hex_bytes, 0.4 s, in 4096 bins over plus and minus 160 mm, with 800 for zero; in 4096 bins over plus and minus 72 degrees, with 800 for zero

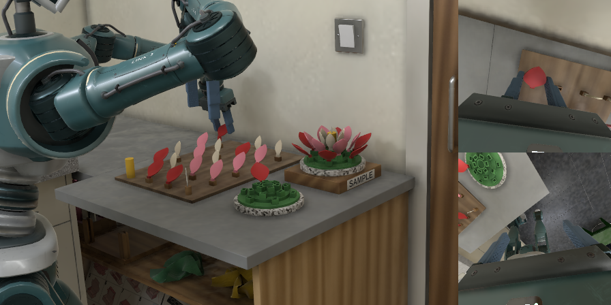R -69 324 1418, 0 100 0, 36 0 -93, 110. L -48 547 2108, 19 96 20, 71 1 -70, 43. Base. Camera 1472, -2 28 96, 100 6 0

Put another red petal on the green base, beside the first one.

8008008008008008000005E7B1650A7F180C818A52800800800
